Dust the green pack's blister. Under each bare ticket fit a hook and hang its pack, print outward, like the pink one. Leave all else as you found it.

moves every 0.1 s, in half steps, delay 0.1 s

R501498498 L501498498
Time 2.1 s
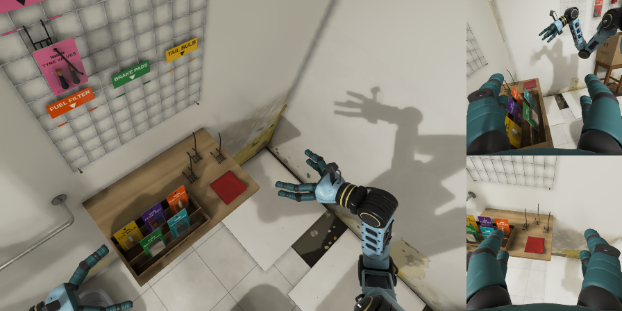C560 R572678340437550560566494575112t519434631i519566631m481566631r481434631e638715283 L463690272583507555554513416112t519566631i519434631m481434631r481566631e466706186

E510492
E531473
E554454
E564446
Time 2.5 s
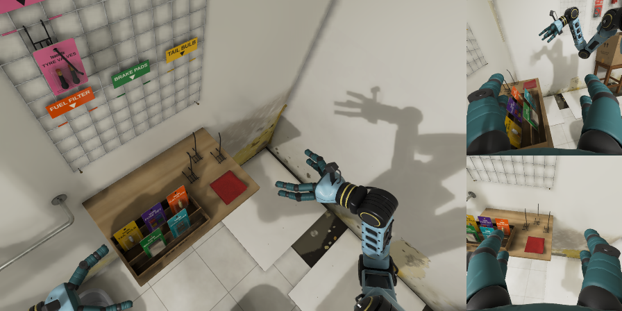C560 R572677340437550560566494575112t519434631i519566631m481566631r481434631e638715284 L463690272583507555554513416112t519566631i519434631m481434631r481566631e466706186

E551457
hold
hold
hold
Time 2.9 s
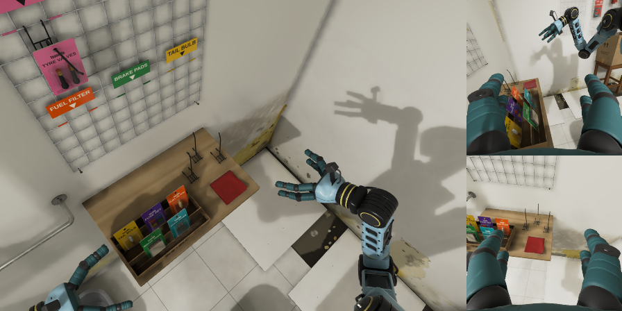C560 R572677340437550560566494575112t519434631i519566631m481566631r481434631e638715284 L463690272584507555554513416112t519566631i519434631m481434631r481566631e466706186

hold
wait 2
L515504476490498507500t500497500i500504500m500504500r500496500
L530510451481496515500t500488500i500512500m500512500r500488500
L546516420467494524500t500488500i500512500m500512500r500488500
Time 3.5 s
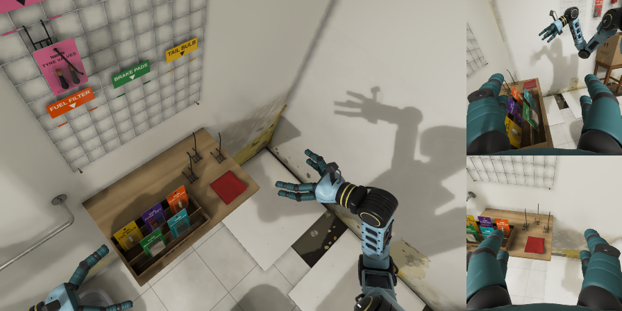C560 R572677340437550560566494575112t519434631i519566631m481566631r481434631e638715284 L464690272583508555554512416112t519565631i519435631m481435631r481565631e466706185

L560520399458492529500t500489500i500511500m500511500r500489500
L569524386451492534500t500489500i500511500m500511500r500489500
L573528382450492535500t500489500i500511500m500511500r500489500
L575528381449492537500t500489500i500511500m500511500r500489500
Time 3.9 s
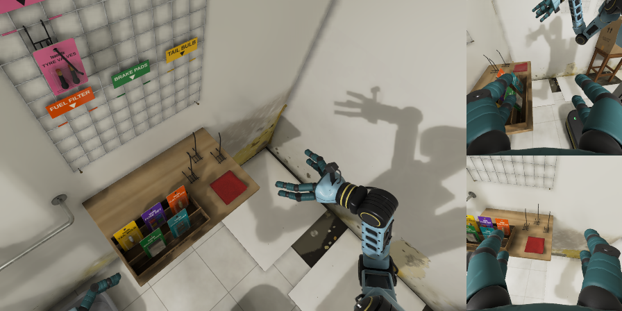C560 R572677340437550559566494575112t519434631i519566631m481566631r481434631e638715284 L472694258578532555557503418085t519550631i519449631m481449631r481551631e465709168

L575528381447492535500t500489500i500511500m500511500r500489500
L575528381446492537500t500489500i500511500m500511500r500489500
L575528383447492535500t500489500i500511500m500511500r500489500
L565526396454492531500t500495500i500510500m500510500r500490500
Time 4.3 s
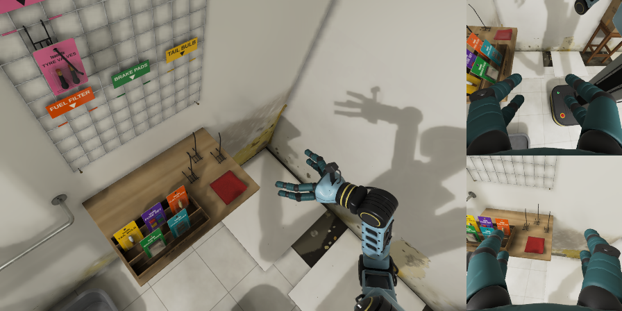C560 R572677340437550560566494575112t519434631i519566631m481566631r481434631e638715284 L484699238565561545562492422058t519536631i519462631m481462631r481538631e464703149

L554520416462494525500t500495500i500505500m500505500r500495500
L534512447476498516500t500498499i500502499m500502499r500498499
L516506471486500509500t500492498i500510498m500510498r500490498
L505502489t500499500i500501500m500501500r500499500
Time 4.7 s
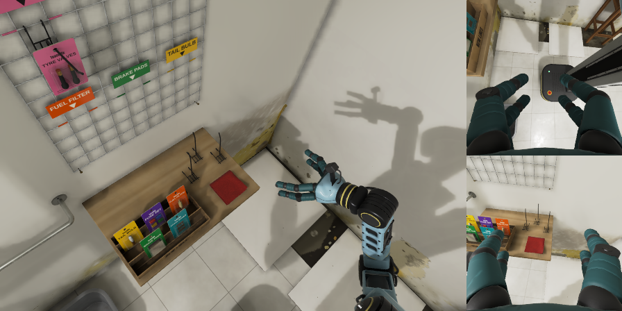C560 R572677340437550560566494575112t519434631i519566631m481566631r481434631e638715284 L493703224552579532567485427043t519529631i519470631m481470631r481530631e464695138

Lt500495499i500509498m500509498r500491498
Lt500503501i500498501m500498501r500502501
hold
Li500496501m500496501r500504501
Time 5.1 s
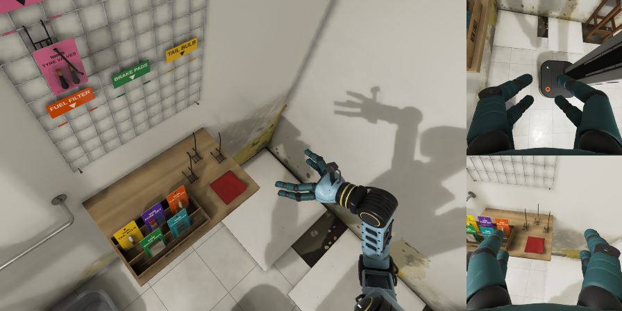C560 R572677340437550560566494575112t519434631i519566631m481566631r481434631e638715284 L493704223551581530567484428033t519525630i519476630m481476630r481524630e463694138

hold
L503498497
hold
hold
hold
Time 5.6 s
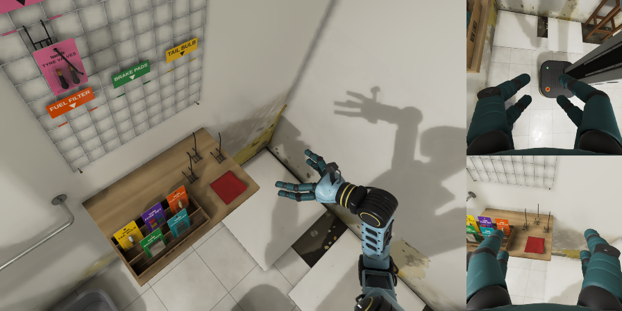C560 R572677340437550560566494575112t519434631i519566631m481566631r481434631e638715284 L493704222551581529567484428040t519528631i519472631m481472631r481528631e463694138

hold
B502498500
B507492500
B515483499
B524473499
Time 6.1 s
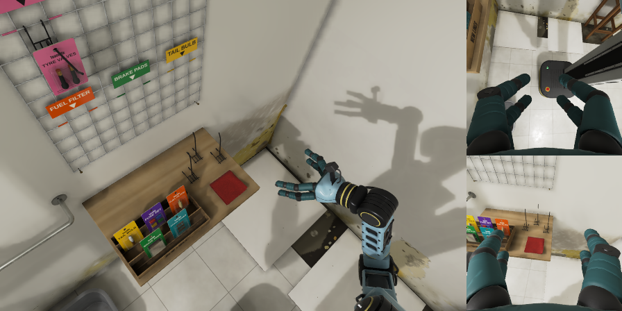C560 R572677340437550560566493575112t519434631i519566631m481566631r481434631e639715285 L493704223551581530567484428040t519528631i519472631m481472631r481528631e463694140

B531465498
B537458498
B541453498
R501500499 B544450498
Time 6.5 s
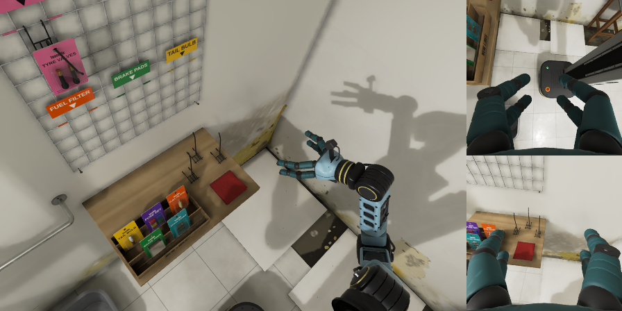C560 R574677359438550560566494575112t519434631i519566631m481566631r481434631e641715302 L495704242551581529567484427040t519528631i519472631m481472631r481528631e465694158

B545449497
B545449497
B543451498
B539456498
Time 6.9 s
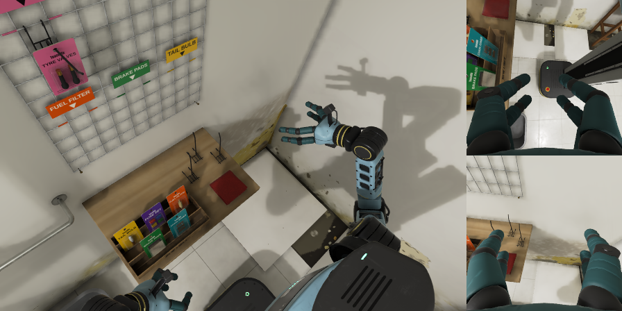C560 R578678387438550560567494574112t519434631i519566631m481566631r481434631e644715330 L498704271551581529566484427040t519528631i519472631m481472631r481528631e467694187

B533462498
B527469498
B520477499
B512487500
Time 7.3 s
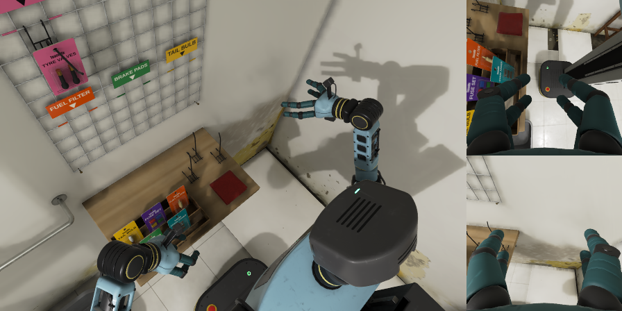C560 R581678409438550560567494574112t519434631i519566631m481566631r481434631e647715351 L501704293551581528566484426040t519528631i519472631m481472631r481528631e469694208

hold
hold
hold
hold
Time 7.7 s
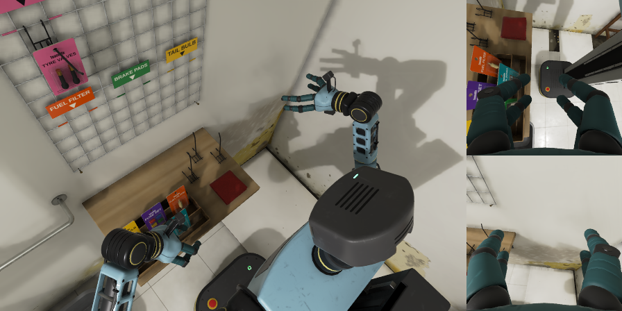C560 R582677413438550561567494574112t519434631i519566631m481566631r481434631e647715355 L501703297551581529566484426040t519528631i519472631m481472631r481528631e470694213

hold
hold
hold
hold
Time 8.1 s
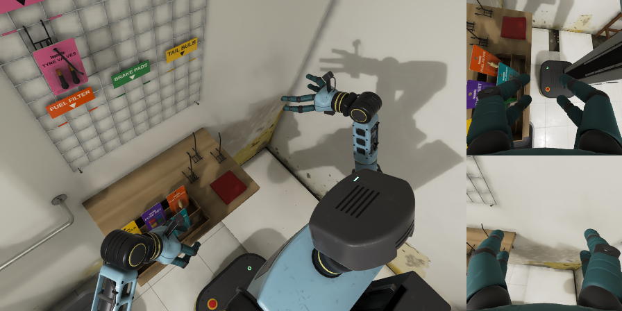C560 R581678413438550561567494574112t519434631i519566631m481566631r481434631e647715355 L501704297551581529566484426040t519528631i519472631m481472631r481528631e469694213

hold
hold
hold
R481518497497484492500t500509500i500491500m500491500r500509500 L475506507t500495500i500505500m500505500r500495500
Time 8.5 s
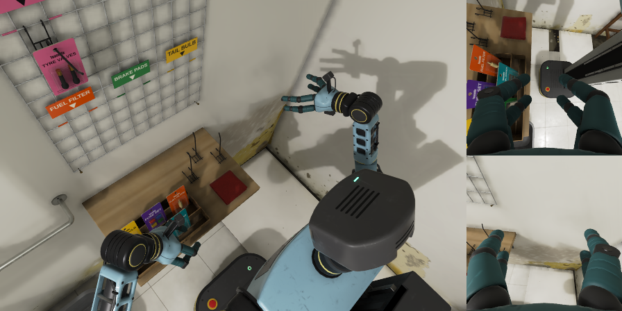C560 R581677413438550561567494574112t519434631i519566631m481566631r481434631e647715355 L501704297551581529566484426040t519528631i519472631m481472631r481528631e469694213

R464536492495468485500t500512500i500488500m500488500r500512500 L448512515
R451552480492458479500t500511500i500489500m500489500r500511500 L426516522t500495500i500505500m500505500r500495500
R446558467492456479500t500511499i500490499m500490499r500510499 L419520523t500496499i500506499m500506499r500494499
R450560454492458482500t500511500i500489500m500489500r500511500 L419518523t500487496i500519494m500519494r500481494
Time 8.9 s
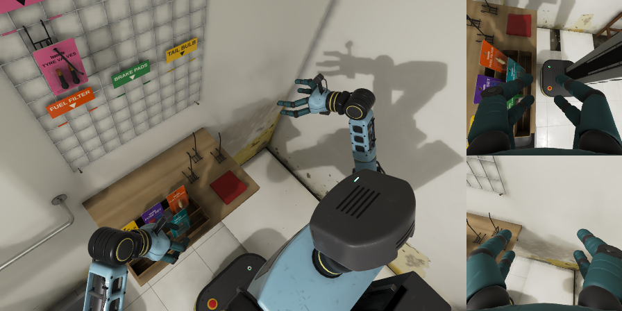C560 R576683411434557549554491584092t519446631i519554632m481554632r481446632e648714356 L493705299552581529566484426030t519523631i519477631m481477631r481523631e469694215

R451560444494458483500t500511500i500489500m500489500r500511500 L420518522t500495499i500507498m500507498r500492498
R452560440494458486500t500512500i500488500m500488500r500512500 L420518522t500502501i500497501m500497501r500503501
R452560437495456487500t500511500i500489500m500489500r500511500 L422520523i500491503m500491503r500509503
R452562434494456489500t500505500i500490500m500490500r500510500 L428526526
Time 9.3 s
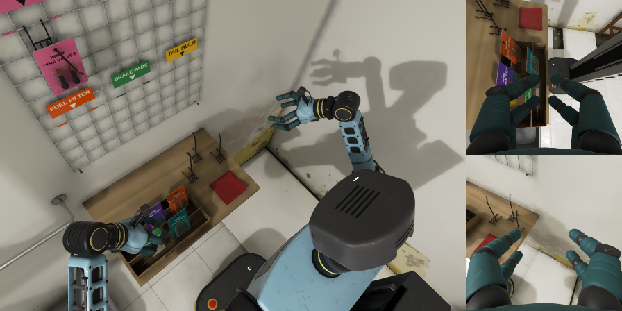C560 R567694402430565530532490594064t519461631i519541631m481541631r481459631e648714356 L479708303552580529565484426018t519518630i519484630m481484630r481516630e468696219

R452562431494456489500t500504500i500496500m500496500r500504500 L440534527
R454562428492456490500t500501500 L473546527
R459558427493458493500t500508498i500490498m500490498r500510498 L502552524
R461554427494458495500t500501500i500499500m500499500r500501500 L516540515
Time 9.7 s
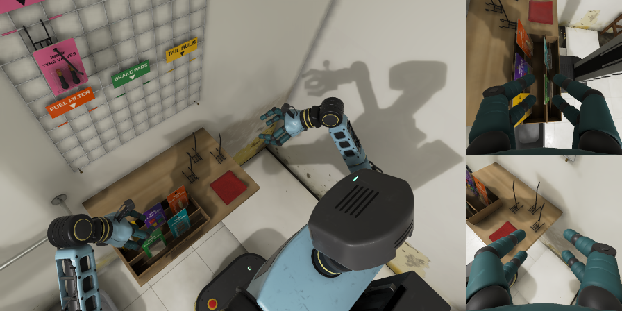C560 R559704390429570511507492599053t519466631i519535631m481535631r481465631e648715355 L471714308552580528565484426025t519521631i519479631m481479631r481521631e467697225

R464552427496460496500t500508499i500488498m500488498r500512498
R463552428494458497500t500497500i500502500m500502500r500498500
R460556428494458497500t500497500
R457558431493456499500
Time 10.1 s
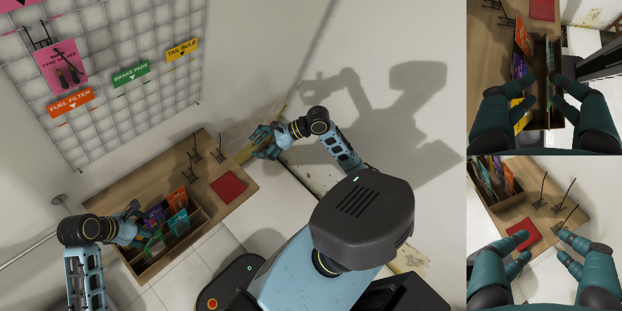C560 R552713378431572492484495599043t519470630i519529630m481529630r481471630e648716354 L473718310552581528566484426025t519521631i519479631m481479631r481521631e468699226

R455560434493456499500
R455562440493460502500 L501500499
R457568450493466502500
R462572462496478502500
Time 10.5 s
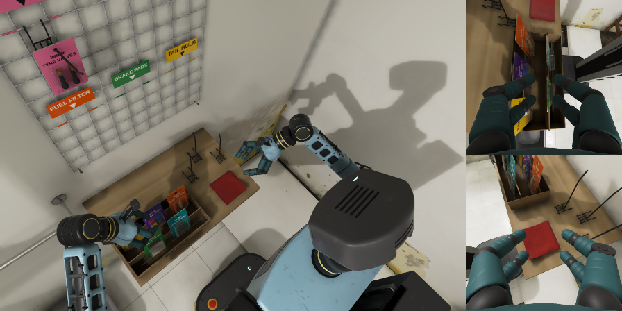C560 R545724367435571473461499592049t519467631i519532631m481532631r481468631e644717355 L473719310551581529566484426025t519521631i519479631m481479631r481521631e468699225

R468570473
R479550484500496500500
hold
R497508497
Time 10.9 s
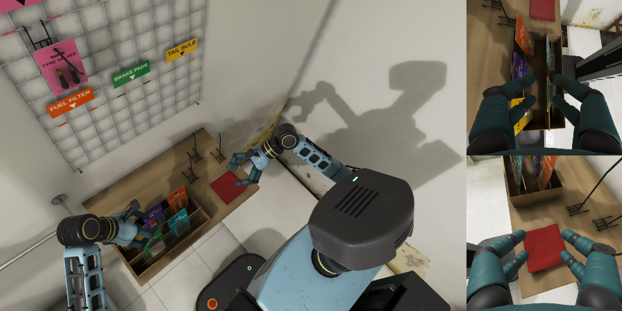C560 R540734363437571467454500589049t519467631i519532631m481532631r481468631e641720353 L473719310551581529566484426025t519521631i519479631m481479631r481521631e468699225

hold
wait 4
R504498498
hold
hold
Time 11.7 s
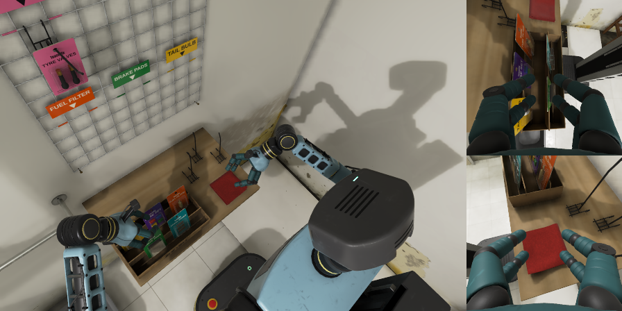C560 R539735363437571467454500589049t519467631i519532631m481532631r481468631e641720353 L473719309552581529566484426025t519521631i519479631m481479631r481521631e468699225

hold
hold
L505514494496500496500t500495500i500505500m500505500r500495500
R500502497 L511530491491498492500
R491520495 L514544488488498489500t500495500i500505500m500505500r500495500
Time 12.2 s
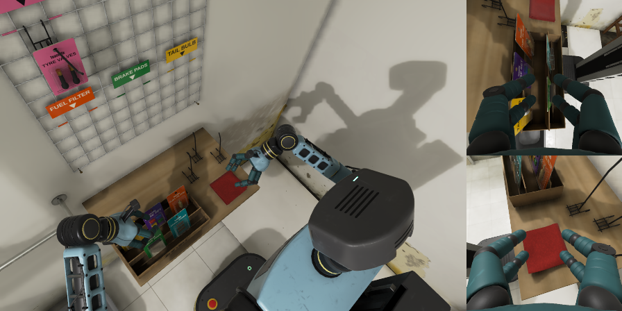C560 R540734363437571467454500589049t519467631i519532631m481532631r481468631e641720353 L473719309552581528566484426024t519520631i519480631m481480631r481520631e468700225

R481540491 L515548487487498488500t500496499i500507498m500507498r500493498
R474558487 L512546487487500488500t500499500i500501500m500501500r500499500
R472562486 L511540488487500488500
R477554487 L507528493
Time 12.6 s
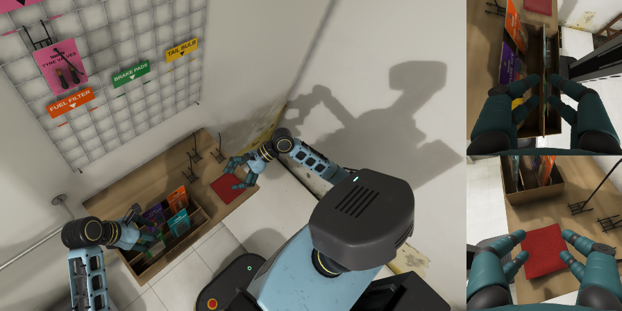C560 R537740361437571467454500589049t519467631i519532631m481532631r481468631e640722352 L475726307557579523565474429012t519514630i519486630m481486630r481514630e469702225

R484542491 L507518495
R493526493
hold
L501500499
